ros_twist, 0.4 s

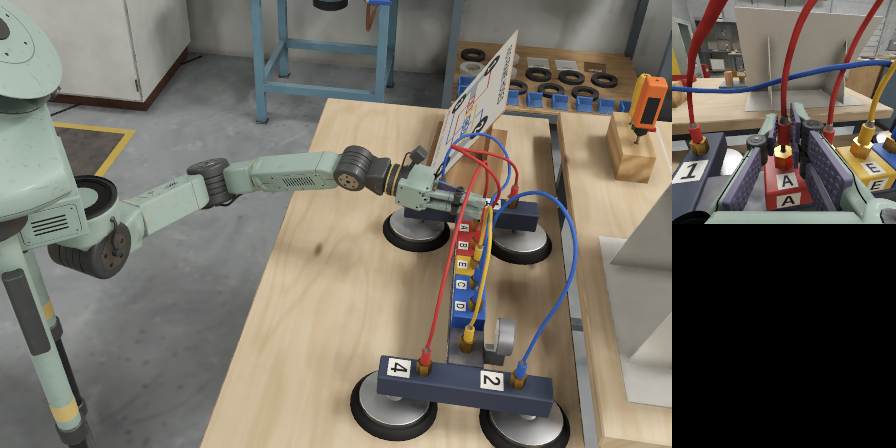R 913 -223 186, 70 -70 -9, -71 -71 1, 13. Base. Camera 182 -1110 1023, 34 70 -62, 90 -43 1

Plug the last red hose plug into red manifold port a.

twist: {linear: {x: 0.002, y: -0.001, z: -0.020}, angular: {x: 0.00, y: 0.00, z: 0.00}}
gripper: {position: 0.000}
cmd_vel: {linear: {x: 0.000, y: 0.000}, angular: {z: 0.000}}
